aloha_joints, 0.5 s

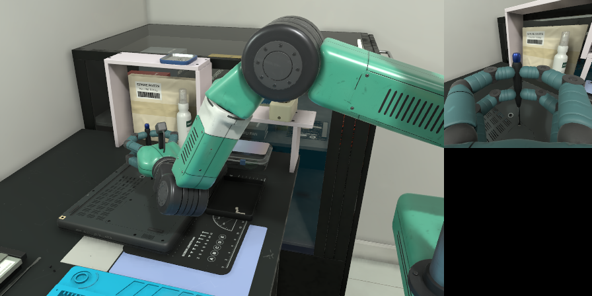R joints -86 68 87 50 -73 71, 288 696 907, 78 63 0, 63 -78 -1, 5, tips 19 -11 130, 18 10 130, -18 10 130, -18 -11 130. Torso joints 758. Camera -444 314 1280, 87 24 -44, 27 -96 0
[-1.508, 1.180, 1.511, 0.877, -1.273, 1.237, 0.04, 0.019, -0.011, 0.130, 0.018, 0.010, 0.130, -0.018, 0.010, 0.130, -0.018, -0.011, 0.130, 0.758]

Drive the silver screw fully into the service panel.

[-1.586, 1.333, 1.074, 1.345, -1.377, 0.863, 0.00, 0.019, 0.000, 0.122, 0.017, -0.008, 0.118, -0.019, -0.008, 0.118, -0.019, 0.010, 0.114, 0.758]
